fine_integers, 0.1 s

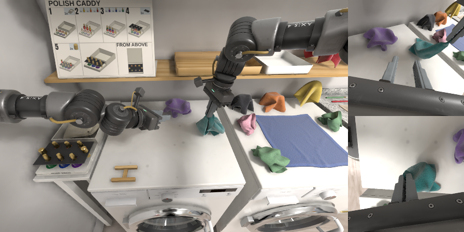R 569 -168 183, 0 16 -99, 95 30 5, 3. L 577 14 174, 61 -64 -48, -72 -70 2, 33. Base. Head -3 41. Camera 134 -4 557, 75 -4 -66, -5 -100 0
56888,-16757,18254,-17959,-24578,-1997,343,57660,1406,17423,22108,-9152,13016,3295,0,0,0,-520,7204

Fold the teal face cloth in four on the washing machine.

55646,-17364,22366,-18669,-23901,-1680,78,57330,189,17656,21150,-9525,13317,3295,-2,0,0,-506,7195
